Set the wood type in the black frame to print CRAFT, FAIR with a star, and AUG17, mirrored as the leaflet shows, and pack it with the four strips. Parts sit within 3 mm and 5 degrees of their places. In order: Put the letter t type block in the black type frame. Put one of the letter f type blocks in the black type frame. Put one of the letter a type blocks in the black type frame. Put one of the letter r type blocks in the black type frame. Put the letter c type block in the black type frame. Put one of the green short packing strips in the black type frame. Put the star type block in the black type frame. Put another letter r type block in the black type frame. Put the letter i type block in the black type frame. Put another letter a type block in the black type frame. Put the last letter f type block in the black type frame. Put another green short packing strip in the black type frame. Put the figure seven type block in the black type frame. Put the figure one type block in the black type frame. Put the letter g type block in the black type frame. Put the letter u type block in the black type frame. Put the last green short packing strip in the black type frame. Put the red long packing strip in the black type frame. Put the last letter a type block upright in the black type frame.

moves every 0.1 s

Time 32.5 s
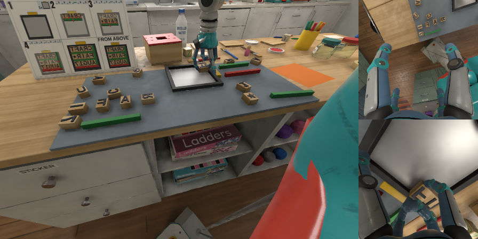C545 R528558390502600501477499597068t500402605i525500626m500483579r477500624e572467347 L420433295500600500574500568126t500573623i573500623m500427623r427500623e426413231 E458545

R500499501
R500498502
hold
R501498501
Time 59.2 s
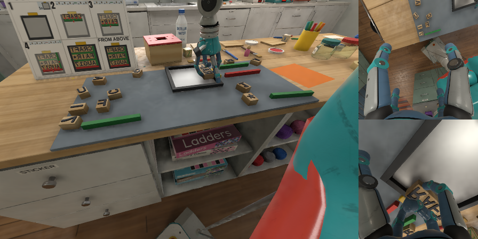C545 R528559374510599503477500597068t500402605i520500624m500483579r471500626e573463344 L418434294500600500574500567126t500573623i573500623m500427623r427500623e424414230 E458545

hold
R500498501
hold
hold
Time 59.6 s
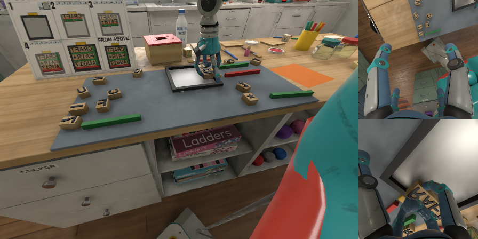C545 R528559375510599502478500597068t500402605i520500624m500483579r471500626e573463345 L418434294500600500574500567126t500573623i573500623m500427623r427500623e424414230 E458545

R501499500500500500500i509500500r495500500
Ri511500499r492500500
Ri510500499r490500500
R500498500i509500500r495500500
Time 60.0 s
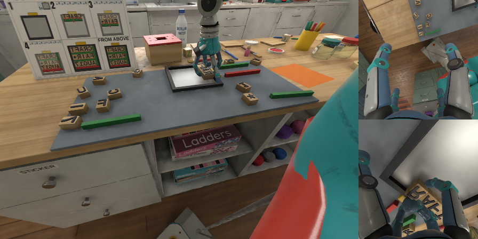C545 R529560375510599502478500597068t500402605i529500623m500483579r464500626e573463344 L418434294500600500574500567126t500573623i573500623m500427623r427500623e424414230 E458545

Ri503500500r500500499
Ri499500500r502500498
Ri498500500
Rr500500498
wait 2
R501495499
